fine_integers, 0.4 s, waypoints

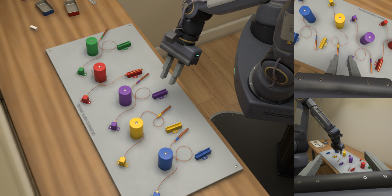R 368 -131 324, 8 99 -7, 98 -6 19, 110. L 384 267 119, 26 36 -90, 83 -56 1, 24. Camera 292 1122 993, 12 -65 -75, -98 -19 1
36848,-13086,32380,-12244,-13707,-13622,11000,38362,26698,11861,-25401,-13473,-6005,2376

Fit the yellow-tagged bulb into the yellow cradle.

36874,-13131,32369,-12247,-13714,-13631,11000,37003,27712,11647,-25293,-13541,-5941,2376
